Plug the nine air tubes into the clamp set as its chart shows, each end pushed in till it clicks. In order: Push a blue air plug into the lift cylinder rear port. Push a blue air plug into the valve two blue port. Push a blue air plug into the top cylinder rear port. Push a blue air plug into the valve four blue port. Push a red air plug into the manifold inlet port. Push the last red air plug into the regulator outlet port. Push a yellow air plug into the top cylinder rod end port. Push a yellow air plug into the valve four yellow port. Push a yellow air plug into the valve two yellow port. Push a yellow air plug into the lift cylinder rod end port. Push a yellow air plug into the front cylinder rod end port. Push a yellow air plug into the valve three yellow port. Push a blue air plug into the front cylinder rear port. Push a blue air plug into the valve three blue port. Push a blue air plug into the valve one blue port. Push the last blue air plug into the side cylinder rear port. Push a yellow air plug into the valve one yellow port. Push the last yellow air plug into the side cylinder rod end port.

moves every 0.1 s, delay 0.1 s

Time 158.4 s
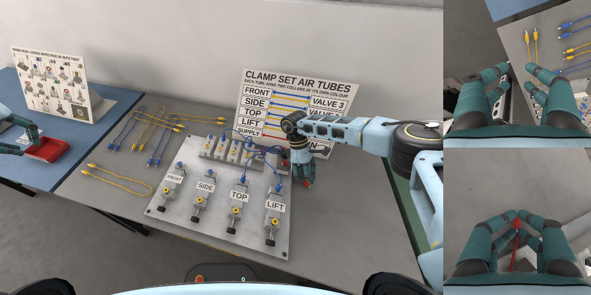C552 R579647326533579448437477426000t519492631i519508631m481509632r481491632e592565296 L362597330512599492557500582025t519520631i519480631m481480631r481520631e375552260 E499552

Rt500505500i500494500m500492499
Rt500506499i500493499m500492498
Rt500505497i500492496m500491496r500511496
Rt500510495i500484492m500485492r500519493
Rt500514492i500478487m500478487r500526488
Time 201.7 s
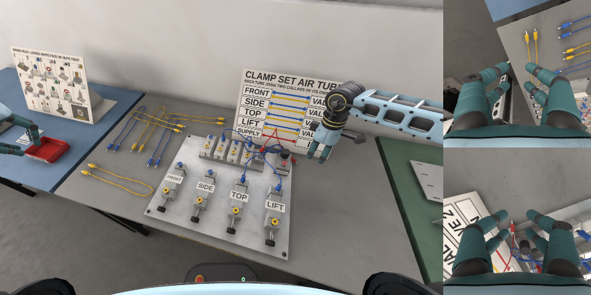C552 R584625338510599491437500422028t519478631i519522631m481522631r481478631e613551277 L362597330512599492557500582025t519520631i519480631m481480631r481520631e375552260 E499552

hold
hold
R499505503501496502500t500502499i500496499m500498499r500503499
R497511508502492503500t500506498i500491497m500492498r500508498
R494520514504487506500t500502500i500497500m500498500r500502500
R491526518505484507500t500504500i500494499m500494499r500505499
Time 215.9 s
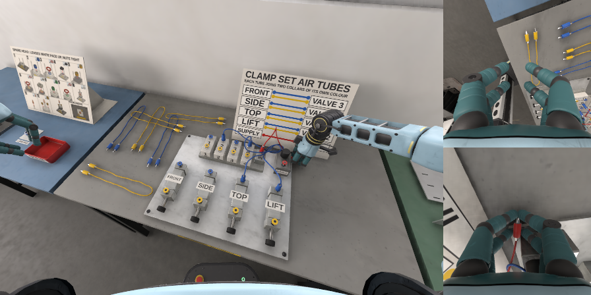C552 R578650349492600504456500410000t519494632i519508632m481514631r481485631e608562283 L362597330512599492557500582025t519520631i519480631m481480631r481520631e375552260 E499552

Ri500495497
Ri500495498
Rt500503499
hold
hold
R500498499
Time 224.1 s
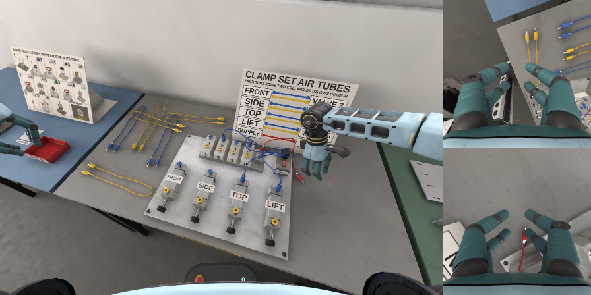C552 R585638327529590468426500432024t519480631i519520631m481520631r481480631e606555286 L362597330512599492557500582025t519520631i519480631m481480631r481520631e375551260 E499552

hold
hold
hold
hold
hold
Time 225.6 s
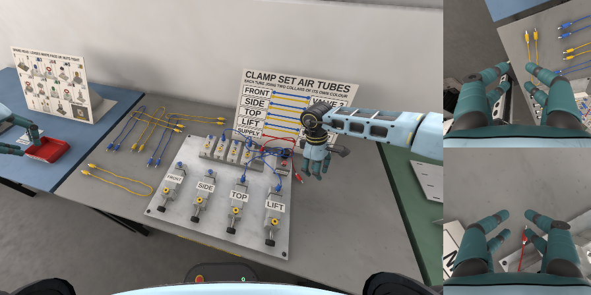C552 R585638328527590465429494430022t519481631i519519631m481520631r481481631e604556288 L362597330512599492557500582025t519520631i519480631m481480631r481520631e375552260 E499552

R493505511484490510500t500504499i500495498m500495499r500505499
R493505511485490510500t500499501i500501501m500501501r500498501
R493507508486490510500t500503499i500495499m500496499r500504499
R492510505488492508500t500499501i500502501m500501501r500499501
R492514502492494505500
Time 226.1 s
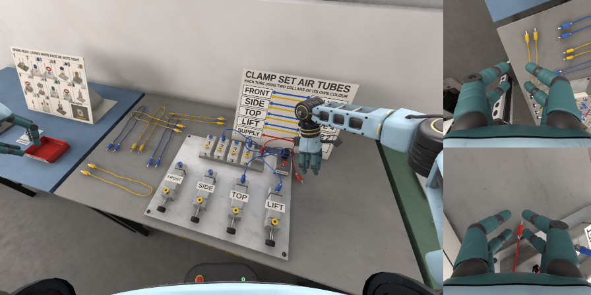C552 R582640333520584449441469425014t519484631i519514631m481516630r481484631e593562295 L362597330512599492557500582025t519520631i519480631m481480631r481520631e375551260 E499552

R492517500
R493517498
R494515497
R495511498
R497507498
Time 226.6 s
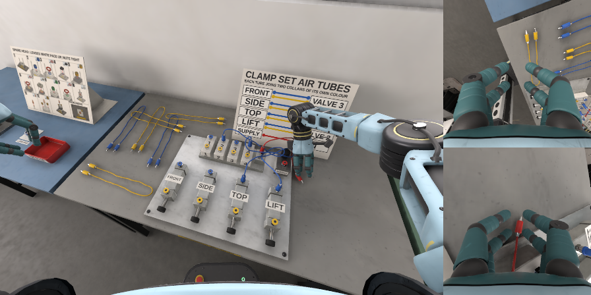C552 R579647333520582446445463425018t519483632i519517631m481517631r481483631e588567297 L362597330512599492557500582025t519520631i519480631m481480631r481520631e375551260 E499552

hold
hold
hold
R501500499
hold
hold
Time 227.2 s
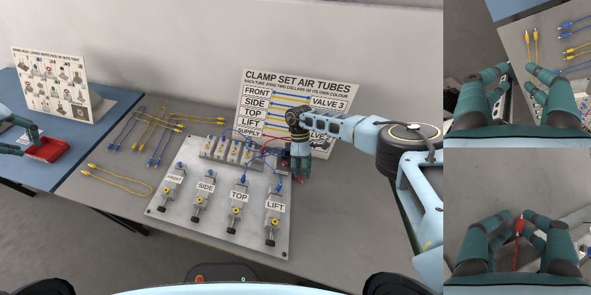C552 R578648333520582446445463425018t519483632i519517631m481517631r481483631e587568297 L362597330512599492557500582025t519520631i519480631m481480631r481520631e375551260 E499552

hold
R499500499
R498500499t500506500i500495500m500494500r500506500
R498500499
Rt500506500i500495500r500506500
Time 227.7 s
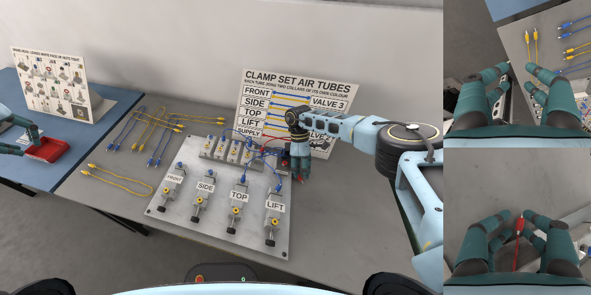C552 R578648333520582446445463425017t519484632i519516631m481516631r481483632e587568297 L362597330512599492557500582025t519520631i519480631m481480631r481520631e375551260 E499552

Rt500506500i500495500m500494500r500506500
Rt500506500i500495500m500494500r500506500
Rt500506500i500495500m500497500r500506500
Rt500507499i500495500m500500499r500502499
Rt500506500i500495500
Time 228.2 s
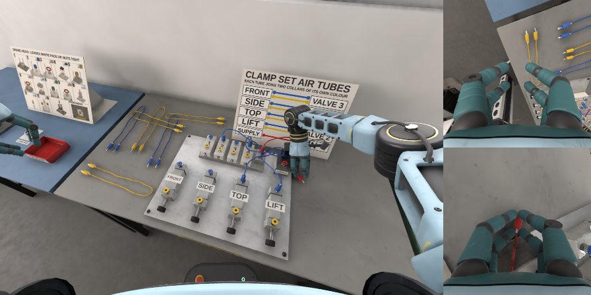C552 R577648333520582446445463425000t519493632i519509631m481510632r481490632e587568297 L362597330512599492557500582025t519520631i519480631m481480631r481520631e375551260 E499552

Rt500505499i500494499
Ri500492499
Ri500495498m500499499r500502499
Rt500507496i500490495m500493497r500508497
Rt500509496i500488494m500491497r500510496
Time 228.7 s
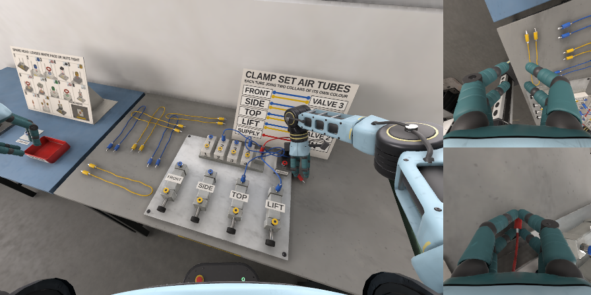C552 R577648333520582446445463425000t519496633i519508633m481511631r481491631e587568298 L362597330512599492557500582025t519520631i519480631m481480631r481520631e375551260 E499552

Rt500509496m500491497
Rt500510496i500487494m500491497r500509496
Rt500510495i500486493m500490496r500510495
Rt500511494i500484492m500489495r500512494
Rt500512494i500483491m500488494r500513494
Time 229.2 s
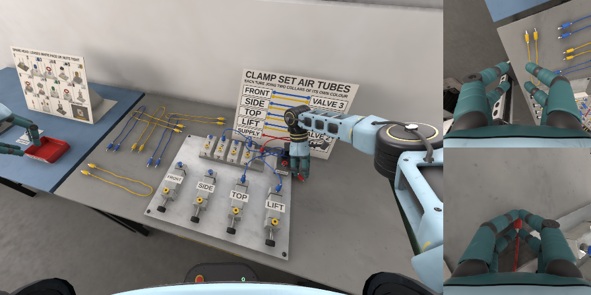C552 R577648333520582446445463425000t519497632i519508632m481508630r481494630e587568297 L362597330512599492557500582025t519520631i519480631m481480631r481520631e375551260 E499552

Rt500512494i500482491m500487494r500514494
Rt500513494i500480490m500486493r500515493
Rt500514493i500479489m500484492r500516492
Rt500514492i500478488m500483491r500517491
Rt500515492
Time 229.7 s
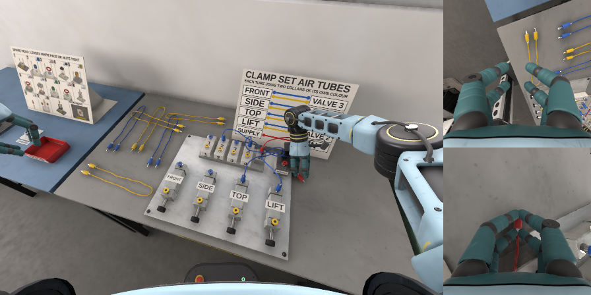C552 R577648333520582446445463425000t519497632i519508632m481508630r481495630e587568297 L362597330512599492557500582025t519520631i519480631m481480631r481520631e375551260 E499552

hold
hold
Ri500477488
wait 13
R501495498
R501488498
R501475498
R501463498501500501500
R501456498503500504500
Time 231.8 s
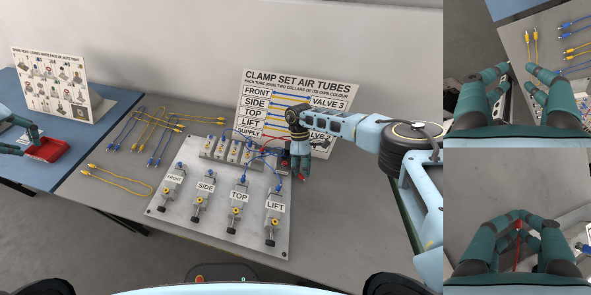C552 R577643333520582446445463425000t519498632i519508632m481508630r481495630e590564297 L362597330512599492557500582025t519520631i519480631m481480631r481520631e375551260 E499552

R500457498506500508500
R500463498509499511500
R500470498511499513500e530480480
R499476498512499514500
R498479498513499515500
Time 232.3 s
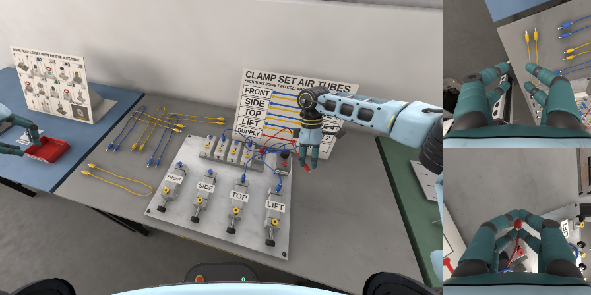C552 R577628333510589456451466420000t519498632i519508632m481508630r481495630e602555289 L362598330512599492557500582025t519520631i519480631m481480631r481520631e375551260 E499552

R497482498513499515500
R497483499513499515500
R496485499513499515500
R495487499513499515500
R494489500513498515500
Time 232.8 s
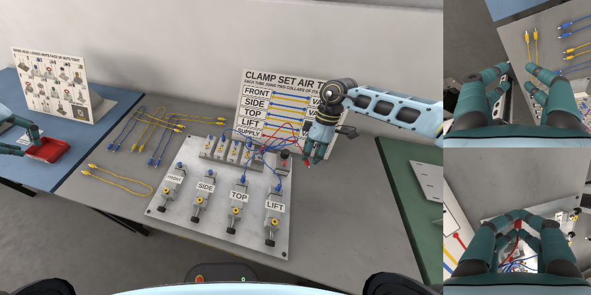C552 R574621333491596475459473413000t519498632i519508632m481508630r481495630e613553278 L362598330512599492557500582025t519520631i519480631m481480631r481520631e375552260 E499552

R494491500513498515500
R494493500513498515500
R494494500513499515500
R493496500513499515500
R493498501513499515500
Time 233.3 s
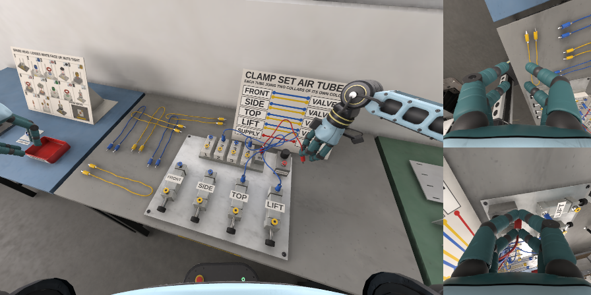C552 R571618334474596491465482408000t519498632i519508632m481508630r481495630e618554270 L362598330512599492557500582025t519520631i519480631m481480631r481520631e375552260 E499552

R492500501513499515500
R492501501513499515500
R492503501513499515500
R493505501513499515500
R493507501511499513500
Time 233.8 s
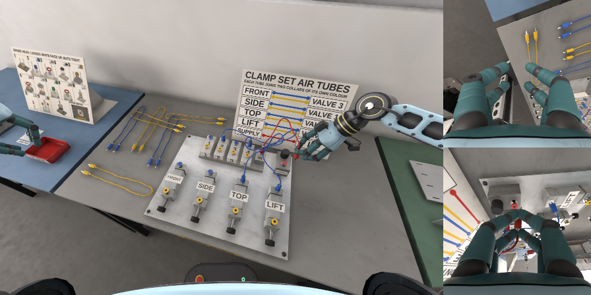C552 R567618335454589508469493405000t519498632i519508632m481508630r481495630e622556261 L362598330512599492557500582025t519520631i519480631m481480631r481520631e375552260 E499552

R493509501509499510500
R494510501
R496510500
R498506500
R499503499
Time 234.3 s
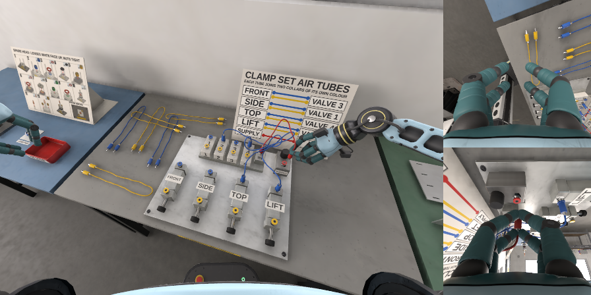C552 R564622336443581517471500404000t519498632i519508632m481508630r481495630e623558258 L362598330512599492557500582025t519520631i519480631m481480631r481520631e375552260 E499552

hold
hold
hold
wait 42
R499503500503500500500
R497507501505500500500
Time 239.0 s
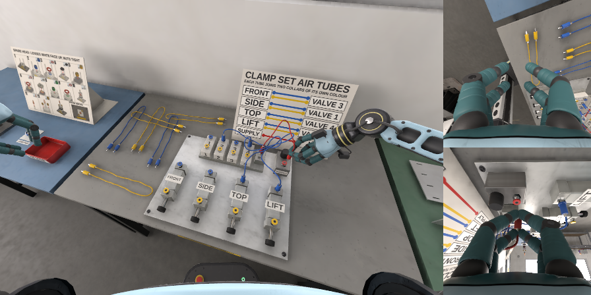C552 R564623336443581517471500404000t519498632i519508632m481508630r481495630e623558258 L362598330512599492557500582025t519520631i519480631m481480631r481520631e375552260 E499552

R497511501
R499513500
R500513499
R501511499
R501509499
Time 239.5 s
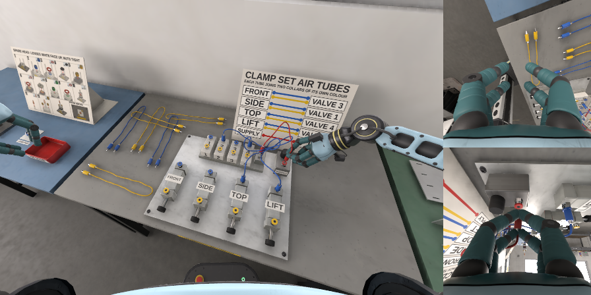C552 R563627337443580520471504404000t519498632i519508632m481508630r481495630e623559259 L362598330512599492557500582025t519520631i519480631m481480631r481520631e375552260 E499552

R501507499
R501505499
hold
hold
hold
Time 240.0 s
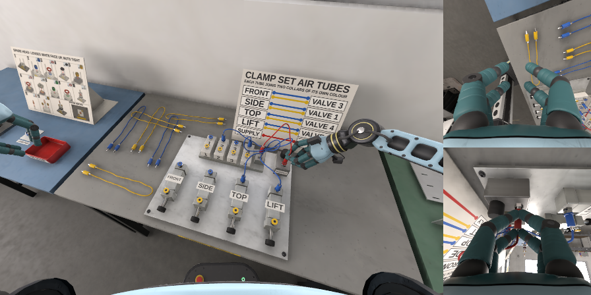C552 R563630337443580521471504404000t519498632i519508632m481508630r481495630e622560260 L362598330512599492557500582025t519520631i519480631m481480631r481520631e375552261 E499552

R500501498
hold
hold
R501506499t500517490i500473484m500478488r500521487
R501511499t500526482i500462471m500467476r500532475
R501516499t500529478i500457464m500462470r500537469
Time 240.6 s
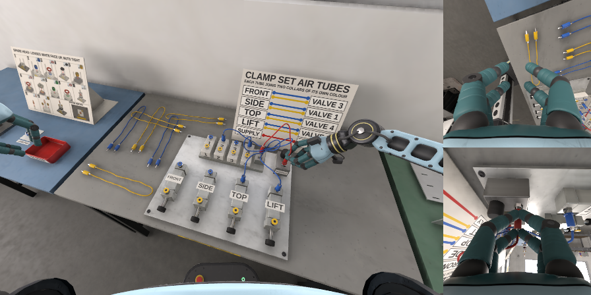C552 R563630337443580521471504404000t519498631i519508632m481508630r481495630e622560260 L362598330512599492557500582025t519520631i519480631m481480631r481520631e375552261 E499552

R500517498t500529478i500457463m500462469r500537468
R501515498
R501511498
R501506499m500463470
R501501499t500528479r500536469
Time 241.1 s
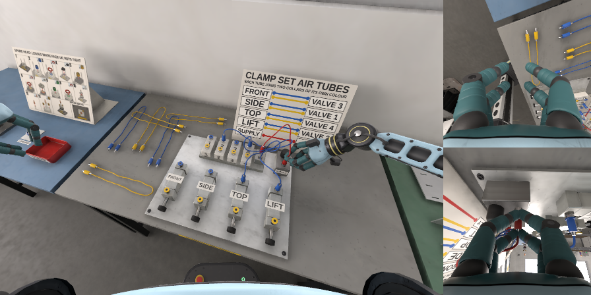C552 R564632338442579522471505405000t519499631i519508632m481507629r481496630e623561261 L362598331512599492557499582025t519520631i519480631m481480631r481520631e376552262 E499552

R501499499t500519487i500466476m500472481r500527480
Rt500500496i500489492m500492495r500506495
Rt500486500i500507498m500508501r500489501
Rt500486501i500510500m500511502r500486502
R501500499i500510501m500511502r500486502
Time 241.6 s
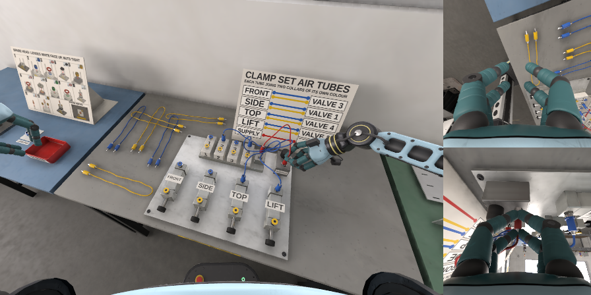C552 R563632337443580521471504404000t519494630i519507630m481509629r481494629e622561260 L362598330512599492557500582025t519520631i519480631m481480631r481520631e375552261 E499552

Rr500491501
Rt500498500m500502500r500497500
Rr500501500
hold
Rm500499500
hold
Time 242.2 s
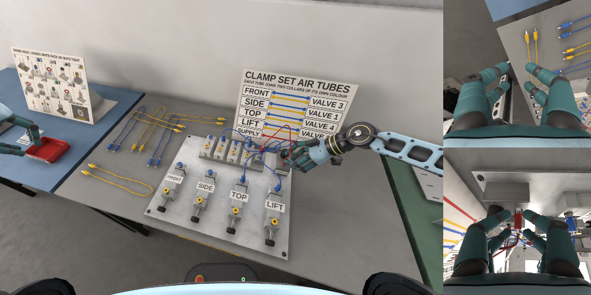C552 R563632337443580520471504404017t519483631i519517631m481518631r481483631e622561260 L362598330512599492557500582025t519520631i519480631m481480631r481520631e375552260 E499552

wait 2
R505489497t500498500i500502500m500502500r500498500
R511478496
R519466494500499500500i500502500
R526460494499496499500t500498500i500503500m500502500r500498500
R538457494498489495500r500498500
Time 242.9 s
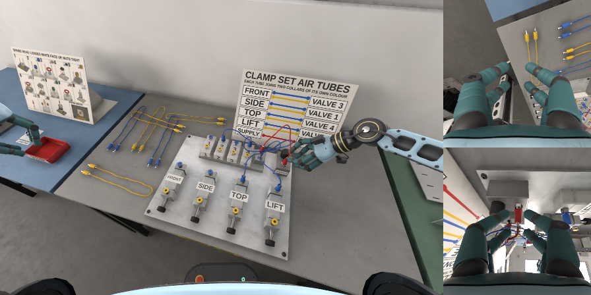C552 R567625336444580520471504404021t519481631i519519631m481519631r481481631e624558255 L362598330512599492557500582025t519520631i519480631m481480631r481520631e375552260 E499552

R549458495498483491500
R561462496497478488500
R569466496497477487500
R574471495498477487500
R576474494499477487500e496491512 Le501500501
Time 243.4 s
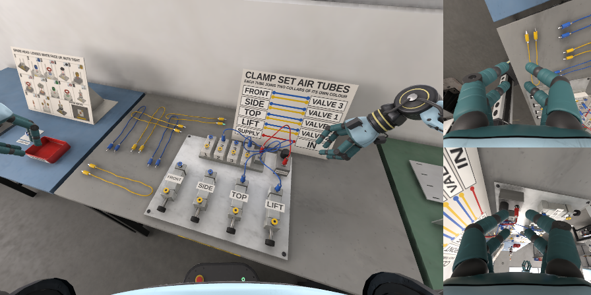C552 R590609334452587505496503400025t519480631i519521631m481520631r481479631e624555255 L362598330512599492557500582025t519520631i519480631m481480631r481520631e375552261 E499552

R577477493500477487500
R577479494501477486500
R574483494502476485500
R568485495503475485500
R554489496503475485500
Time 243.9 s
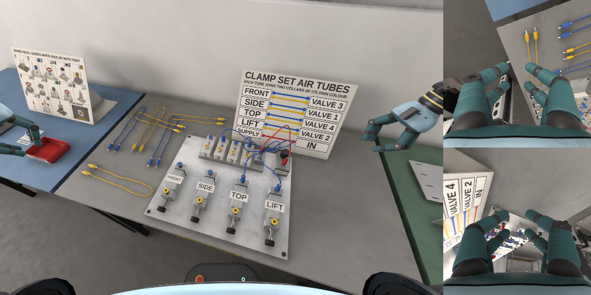C552 R621601331469595493529503404025t519480631i519521631m481520631r481479631e622553260 L362598330512599492557500582025t519520631i519480631m481480631r481520631e375552260 E499552

R539492497504477487500
R524495498504482489500
R513496499504486492500
R506498499
R502499499501496497500
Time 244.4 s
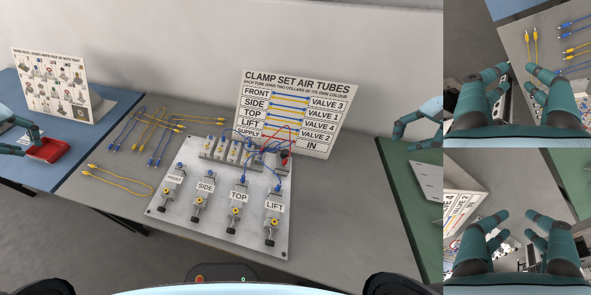C552 R635598330486599492555501416025t519480631i519521631m481520631r481479631e622552261 L362598330512599492557500582025t519520631i519480631m481480631r481520631e375552260 E499552

hold
hold
hold
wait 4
R499498499 L500498499
R499493499e499491501 L500492499e501494502
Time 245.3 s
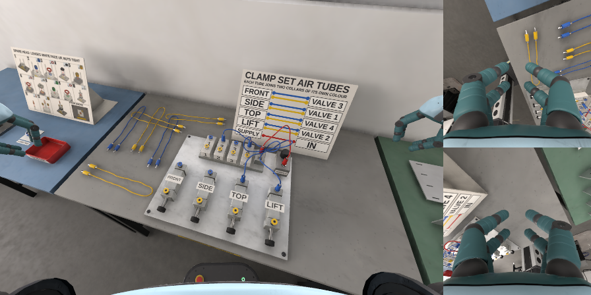C552 R635598330488599492556500417025t519480631i519521631m481520631r481479631e622552261 L362598330512599492557500582025t519520631i519480631m481480631r481520631e375552260 E499552

R499485499e499483501 L500484499e501486502
R500476499e499475501 L500476498e501478502
R500470498e499473502 L500470498e501475502
R500469498e499475502 L500470498e501475502
R500474498e499478502 L500475499e501478502
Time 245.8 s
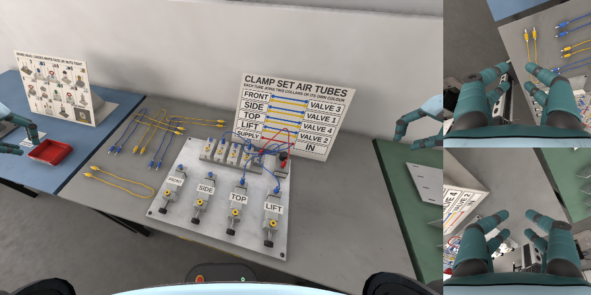C552 R635597330488599492556500417025t519480631i519521631m481520631r481479631e622550261 L362596330512599492557500582025t519520631i519480631m481480631r481520631e375551260 E499552

R500479499e499480502 L500480499e500479502
R500479499e499478502 L501479499e500478501
R500477499e499477502 L501477499e500477502
R500476499e500477501 L500476499e501477502
R500475498e500475501 L500475499e501476502
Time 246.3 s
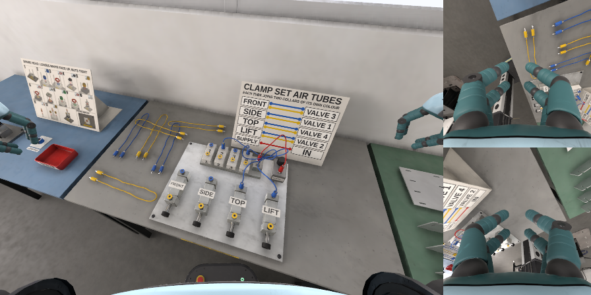C552 R635596330488599492556500417025t519480631i519521631m481520631r481479631e622549261 L362595330512599492557500582025t519520631i519480631m481480631r481520631e375550260 E499552

R500473498e500473501 L500472499e501473502
R500472499e499471501 L500471499e501471502
R500474499e499472502 L500474499e500472501
R500481499e500475501 L500481498e500476501
hold
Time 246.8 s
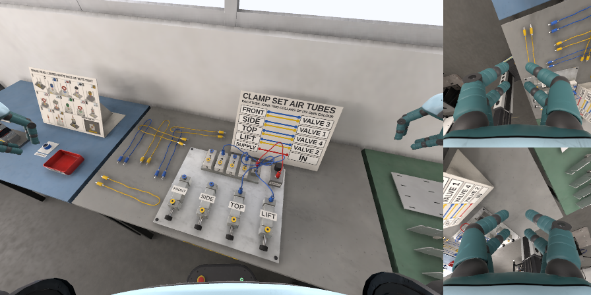C552 R635596330488599492556500417025t519480631i519521631m481520631r481479631e622549261 L362596330512599492557500582025t519520631i519480631m481480631r481520631e375550261 E499552

hold
hold
R500498499
hold
hold
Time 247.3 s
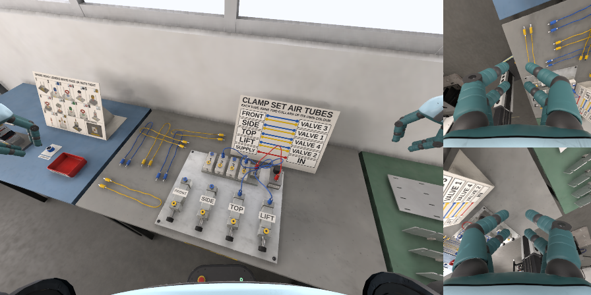C552 R635598330488599492556500417025t519480631i519521631m481520631r481479631e622551260 L362598330512599492557500582025t519520631i519480631m481480631r481520631e375552260 E499552

hold
L500499499 B500502497
B502507489
B503514478
B505522466
B507529456
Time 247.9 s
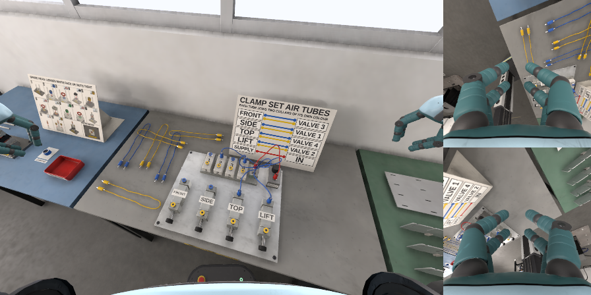C552 R635598330488599492556500417025t519480631i519521631m481520631r481479631e620551259 L362597330511599492557500582025t519520631i519480631m481480631r481520631e373552263 E499552

B509535446
B511540437
B512545430
B514548424
B514550420
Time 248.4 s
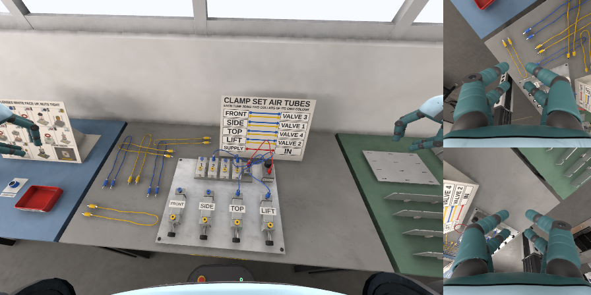C552 R635598330488599492556500417025t519480631i519521631m481520631r481479631e620551258 L362598330512599492557500582025t519520631i519480631m481480631r481520631e373552265 E499552

B515552417
B515553416
B516553416
B515551419
B514549424
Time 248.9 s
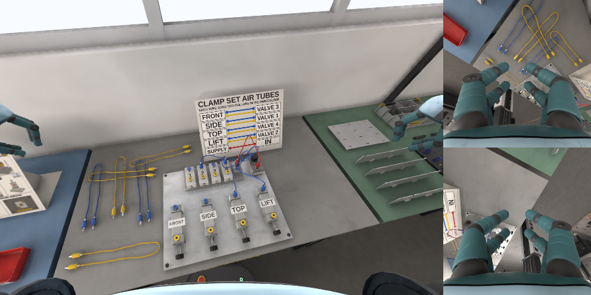C552 R635598330488599492556500417025t519480631i519521631m481520631r481479631e622551261 L362598330512599492557500582025t519520631i519480631m481480631r481520631e375552261 E499552

B512545429
B511541436
B509535444
B507529454
B505523464
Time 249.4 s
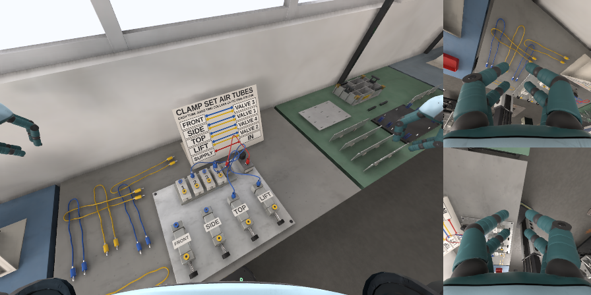C552 R635598330488599492556500417025t519480631i519521631m481520631r481479631e622551259 L362598330512599492557500582025t519520631i519480631m481480631r481520631e375552262 E499552

B504516475
B502508487
hold
hold
hold
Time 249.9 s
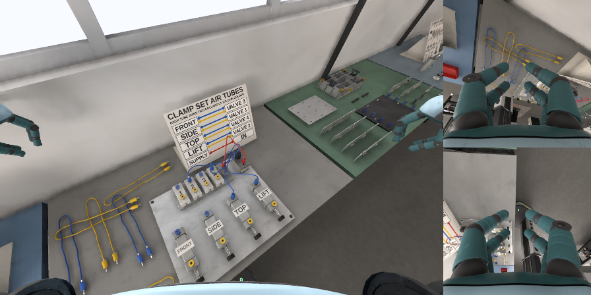C552 R635598330488599492556500417025t519480631i519521631m481520631r481479631e622551260 L362598330512599492557500582025t519520631i519480631m481480631r481520631e375552260 E499552

hold
hold
L499501499500499500500t500502500i500498500m500498500r500502500
L502501495501496501500t500508500i500492500m500492500r500508500
L505501490502491503500
